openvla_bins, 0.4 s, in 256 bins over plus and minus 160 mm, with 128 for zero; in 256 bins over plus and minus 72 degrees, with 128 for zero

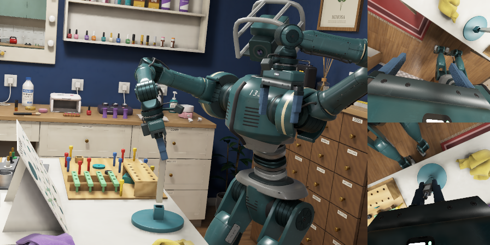R -63 102 1550, 24 95 21, 13 18 -97, 19. L 253 -22 1324, -10 98 17, -55 -20 81, 110. Base. Camera 603, 10 -98 -17

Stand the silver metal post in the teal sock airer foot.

127 136 129 128 127 128 0 128 128 128 128 128 128 255 128 128 128
